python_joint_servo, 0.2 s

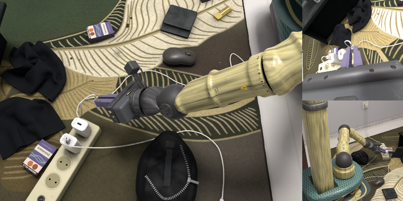R joints -65 84 -42 81 -70 16 -8, 655 308 140, 81 -24 -53, -46 -83 -33, 7. Torso joints 49. Camera 515 609 803, 1 -42 -91, -100 -3 0
arm.servo_j([-1.143, 1.462, -0.732, 1.411, -1.230, 0.279, -0.140])
arm.gripper.move(0.007)
torso.move(0.049)

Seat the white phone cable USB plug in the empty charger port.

arm.servo_j([-1.129, 1.474, -0.709, 1.377, -1.230, 0.329, -0.208])
arm.gripper.move(0.000)
